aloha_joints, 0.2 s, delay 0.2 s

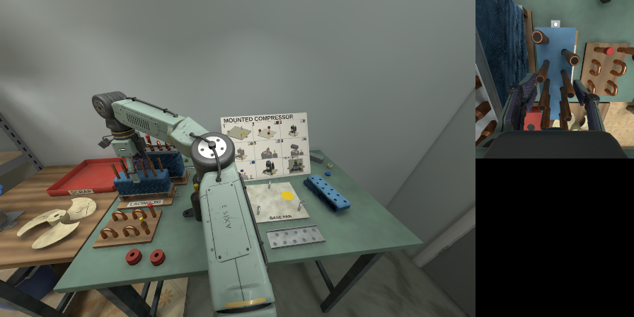R joints -24 112 -91 58 110 -101 150, 589 511 129, 0 0 -100, -92 -40 0, 66. Torso joints 591. Base. Head 17 33. Camera 242 26 492, 81 24 -54, 29 -96 0
[-0.411, 1.961, -1.585, 1.021, 1.916, -1.760, 2.620, 0.55, 0.591, 0.000, 0.000, 0.000, 0.294, 0.567]

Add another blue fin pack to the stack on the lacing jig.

[-0.487, 2.047, -1.561, 0.826, 1.930, -1.893, 2.499, 0.55, 0.591, 0.000, 0.000, 0.000, 0.291, 0.568]
